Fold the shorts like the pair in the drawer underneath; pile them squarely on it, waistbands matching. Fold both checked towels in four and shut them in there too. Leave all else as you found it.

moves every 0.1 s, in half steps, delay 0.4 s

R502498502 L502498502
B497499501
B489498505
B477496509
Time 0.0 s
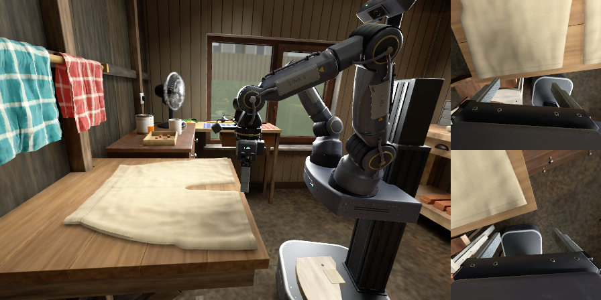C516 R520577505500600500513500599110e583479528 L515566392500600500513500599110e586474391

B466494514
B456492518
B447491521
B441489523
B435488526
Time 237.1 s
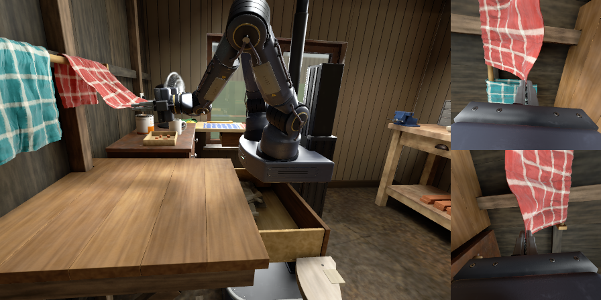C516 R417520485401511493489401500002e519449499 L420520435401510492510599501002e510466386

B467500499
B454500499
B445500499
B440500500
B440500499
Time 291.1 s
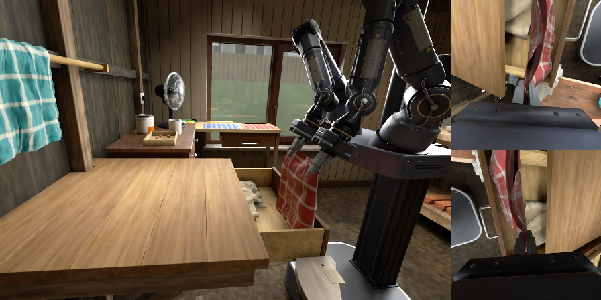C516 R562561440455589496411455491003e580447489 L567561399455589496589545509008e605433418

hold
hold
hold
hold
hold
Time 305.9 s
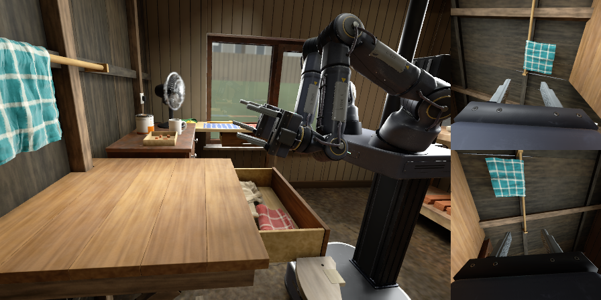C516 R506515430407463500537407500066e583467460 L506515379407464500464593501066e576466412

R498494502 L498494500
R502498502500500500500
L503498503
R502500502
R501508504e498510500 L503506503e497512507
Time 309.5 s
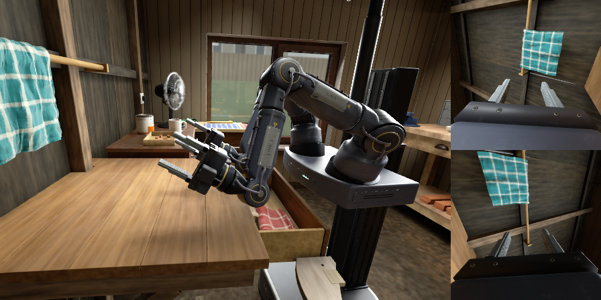C516 R458535418412453496547412502066e534495448 L459535367412453497453588499066e527494401

B549498507
B540499505
B532499504
B523499503
B512499501
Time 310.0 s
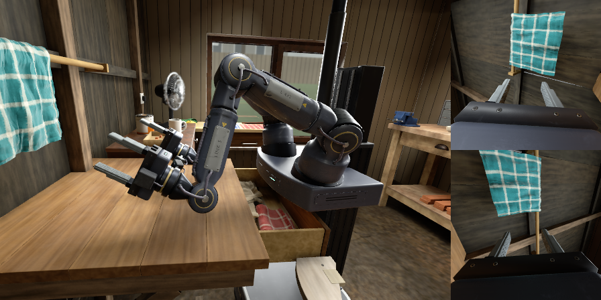C516 R426535409412453494547412503066e503495441 L429535358412453494453588497066e498494395

hold
hold
hold
hold
hold
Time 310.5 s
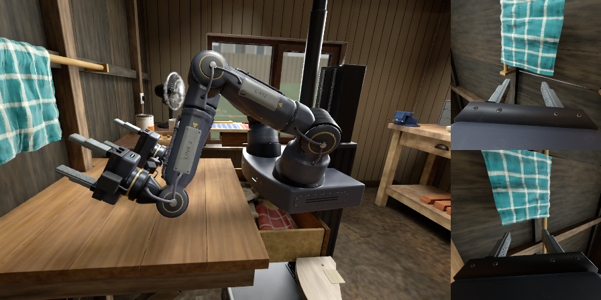C516 R414535406412453493547412503066e493495439 L418535354412453493453588497066e488494392

hold
hold
R488502501500500502500 L488504503500500502500
R471506500499500504500 L471512500499500504503
R452510498499500506500 L455518500499500506500
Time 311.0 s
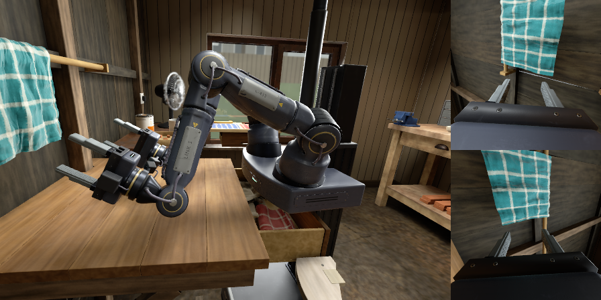C516 R415535406412453493547412503066e493495439 L418535355412453493453588497066e488494392

R442510496499500506503 L445520500500500508500
R438510497499500506500 L440518499500500508500
R436508498500500508504 L440516499498500509504
R436504498500500508500 L440512499498500509500
R438502499499500506500e483564496 L438508499499500506500
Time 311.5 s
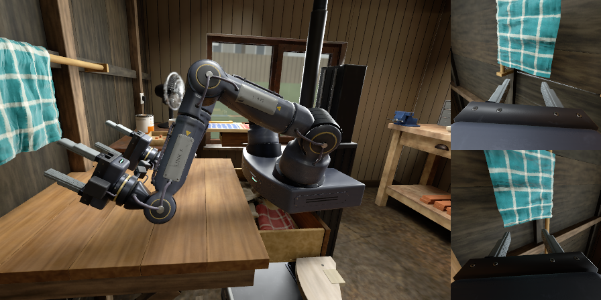C516 R404537405414449493551414504066e489502439 L408539354414449494449586497069e485501391

R438500497499500506500e489566496 L438502497499500504500
R439498495499500504500e485566505 L438498497499500504500
R436498498e476566520 L436498498
R436498498 L438498499
R449496499 L451496500
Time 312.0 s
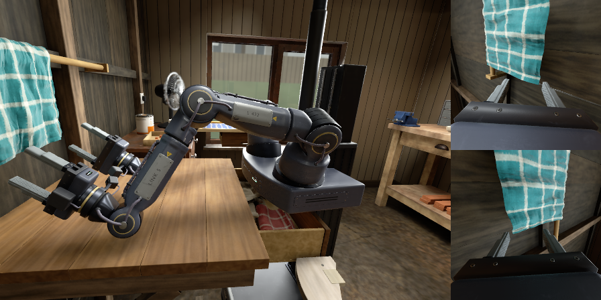C516 R386538403418443494557418504070e484518439 L391542353418443495443582496070e482516388

R469494501 L467494499
R486494501 L484494499
hold
hold
hold
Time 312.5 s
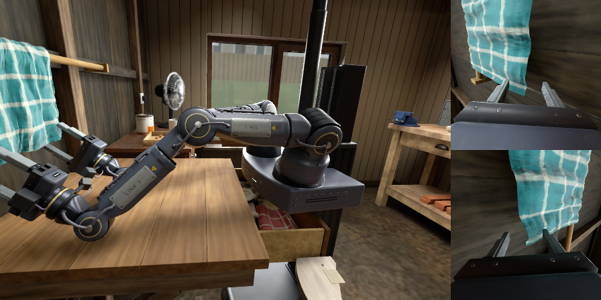C516 R373538403418443494557418504070e479533444 L378541352419442495442582496070e482527384

hold
hold
R503498503 L503496503
hold
hold
hold
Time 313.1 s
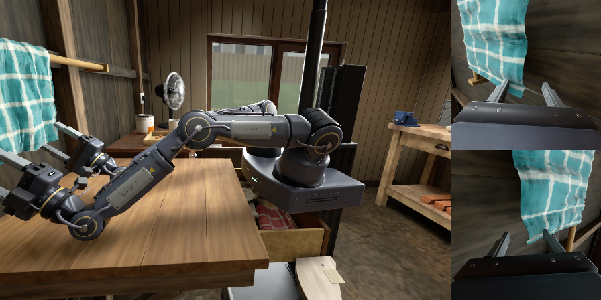C516 R373538402418443494557418504070e478534445 L377541352418443495443582496070e482528384

R507494503500500500492 L504494501500500500492
R509490504500500500483 L507490503500500500483
R509486504 L509486502
R509488504500500500474 L509488502500500500474
R507490503 L509490502
R509490502500500500482 L509488502500500500485
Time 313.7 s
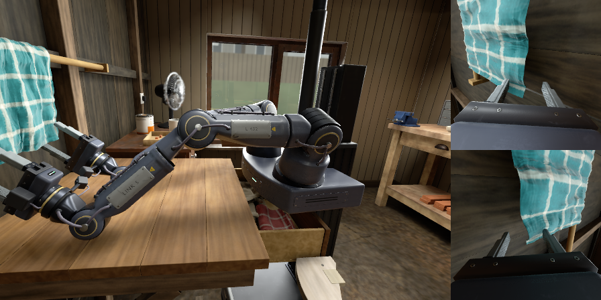C516 R373537403418443494557418504070e479532444 L378540352418443494443582496070e482526384

R509490502 L507488503
R509486502500500502491 L507490505500500500491
R507488505 L509490504
R507488505500500500490 L509488502500500502490
R509490502500500500490 L508488500500500502490
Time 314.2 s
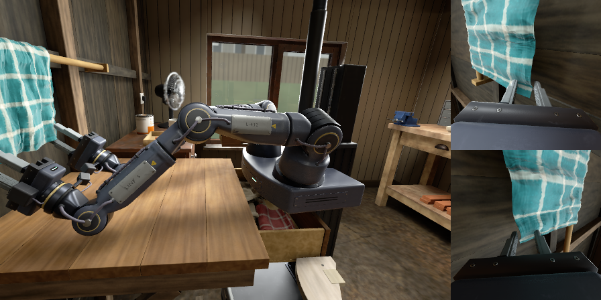C516 R375535403418443494557418504035e479527443 L379538352418443494443582496035e482523385

R509488502498500500492 L507490503500500500492
R509490502498500500492 L507488503500500500484
R509488502500500500494 L509488502
R509488502500500500494 L509488502
R507488505500500500494 L507490505
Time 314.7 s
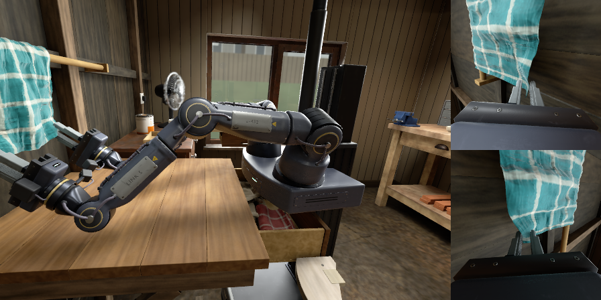C516 R376532403418442494557418504013e480524442 L381536352418443494443582496006e482520386

R505492505500500500494 L505494503
R503498503500500500495
R502498502
hold
hold
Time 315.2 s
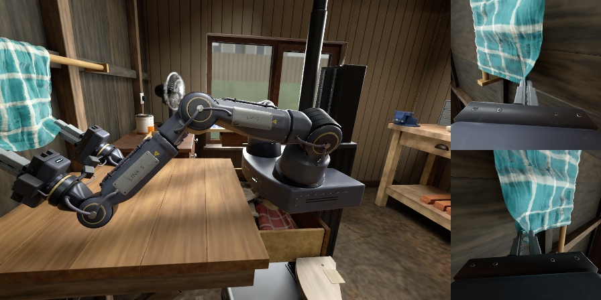C516 R378530403418443494557418504011e481520442 L382534353418442494443582496002e482517387

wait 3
R513494503499500496500 L513490503499500496500
R526490505500500492500 L526484505500500490500
R540484504501500485500 L538474506501500485500
R548484506502502481500 L544472507500500482500
R553484507502502479500 L548472506500500480500
R553484507500500480500 L550474505500500480500
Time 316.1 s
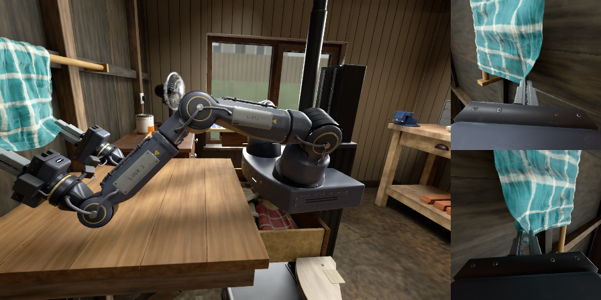C516 R379530403417444494556417504011e483515441 L384533353417444494444583496002e483512388

R552484505500500480500 L550476505502500479500
R552484505502500479500e530430516 L550478505502500479500
R552486505502500479500e529434522 L550480505501500477500
R553486507501502477500 L552480505501500475500
R555486507502502473500 L552482505500500473500
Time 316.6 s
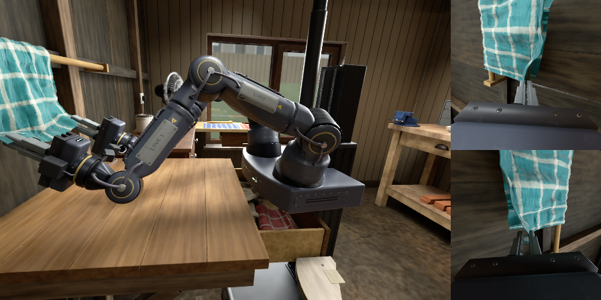C516 R392526404409460493540409503011e493493441 L396527354409460494460591497002e490490393

R554486505502500473500 L554484505502500473500
R555488507500500473500 L555486507502500473500
R557488506500500471500 L557488506502500471500e562438511
R559488506502500471500 L557488506502500471500
R555490507502500473500 L555490507502500473500
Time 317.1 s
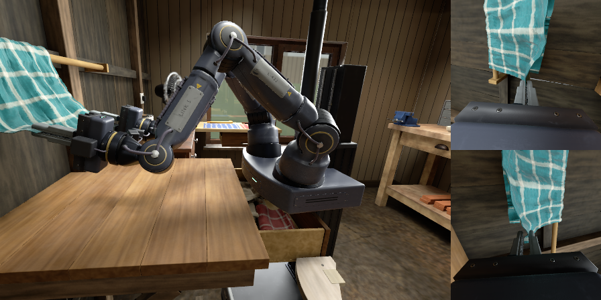C516 R406523405402481493519402501011e502475448 L409522354402481493481598498002e502472396

R544492505502500479500 L544494505502500479500
R529492504501500485500 L531496503501502485500
R515496503 L517498502500502492500
hold
hold
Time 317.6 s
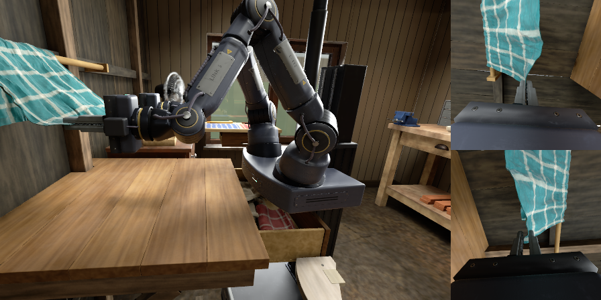C516 R420520406400505493495400500010e510462458 L424520356400505493505600500002e520457397

hold
hold
hold
hold
hold
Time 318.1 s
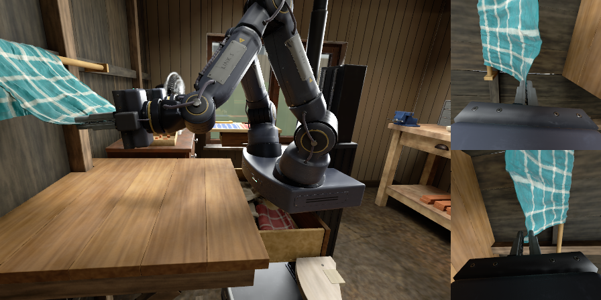C516 R423520406401510493490401499010e511461460 L427520356401510494510599500002e523455396

hold
hold
hold
hold
hold
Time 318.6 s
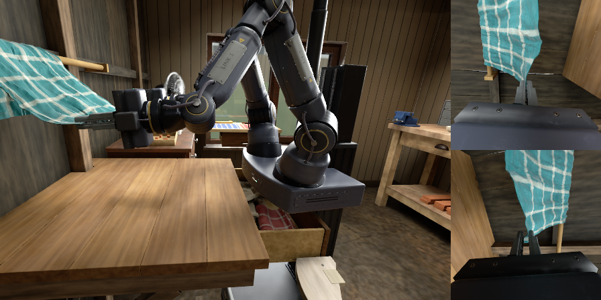C516 R423520406401510493490401499010e511461460 L427520356401510494510599500002e523455396

hold
B493500500
B481501500
B466502500
B453503500
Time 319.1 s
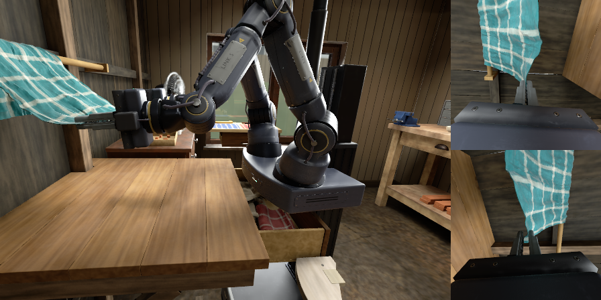C516 R423520406401510493490401499010e511461460 L427520356401510494510599500002e523455396

B444504500
B440504500
B441503500
B443503500
B452503500
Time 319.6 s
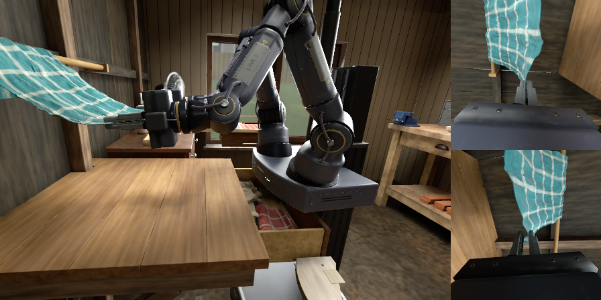C516 R446519410401510493490400499010e531460463 L449519359401510494510600500002e542455399

B463503500
B477502500
B490500500
hold
hold
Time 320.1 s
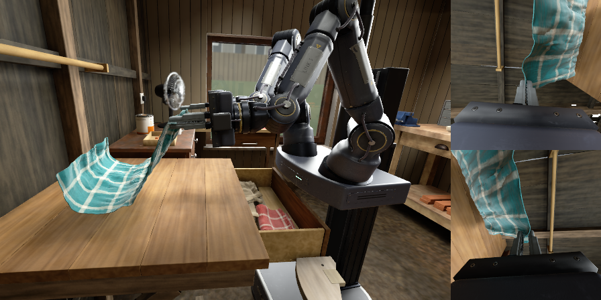C516 R471520413401510493490400499010e557461466 L474520363401510494510599500002e568456403

hold
hold
hold
hold
hold
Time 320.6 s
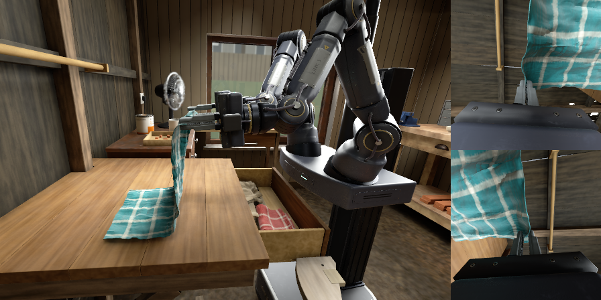C516 R471520414401510493490401499010e560461467 L475520363401510494510599500002e571456404

hold
hold
hold
hold
hold
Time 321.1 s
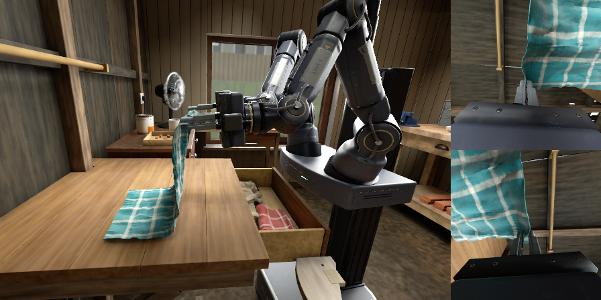C516 R471520414401510493490401499010e560461467 L475520363401510494510599500002e571455404

hold
hold
hold
hold
hold
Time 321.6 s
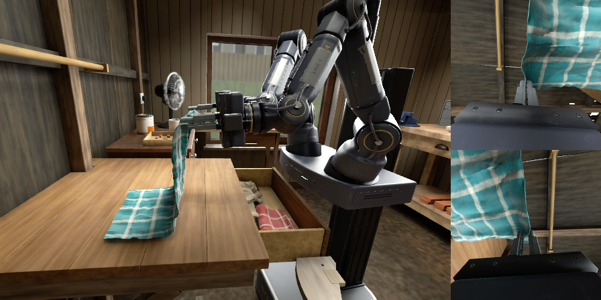C516 R471520414401510493490401499010e560461467 L475520363401510494510599500002e571455404

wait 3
Le513494475
Le524490452
Le528492443
Le527496447
Le526498449
